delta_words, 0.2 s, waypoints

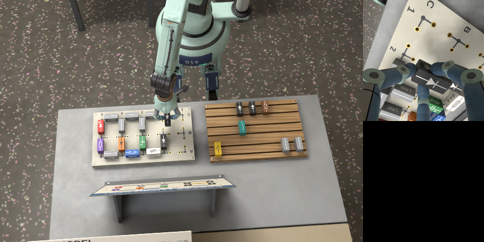R -69 1593 865, 1 100 1, 7 0 -100, 24, tips 0 -20 146, 18 10 146, -17 10 146. Base. Camera 2478, -1 89 46, 100 1 0

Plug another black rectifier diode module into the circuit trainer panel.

R left 18 down 15 away 6 tipaway 0 close 15t500506498i490495495m511495495 B500500500
